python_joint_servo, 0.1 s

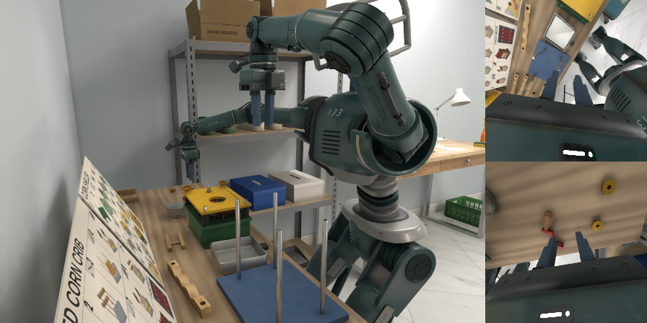R joints 97 60 -111 64 -80 78 -11, 517 -489 97, 0 1 -100, 24 -97 -1, 37. L joints 132 33 -91 108 -50 100 18, 330 100 384, 1 0 -100, -86 -50 -1, 30. Torso joints 373. Base. Camera 508 849 455, -16 -96 -22, -99 17 -2
right.servo_j([1.692, 1.043, -1.931, 1.125, -1.392, 1.368, -0.191])
right.gripper.move(0.037)
left.servo_j([2.299, 0.583, -1.582, 1.879, -0.872, 1.744, 0.313])
left.gripper.move(0.030)
torso.move(0.373)
base.move(0.000, 0.000, 0.000)

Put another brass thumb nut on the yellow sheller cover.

right.servo_j([1.626, 1.031, -1.916, 0.957, -1.369, 1.342, -0.346])
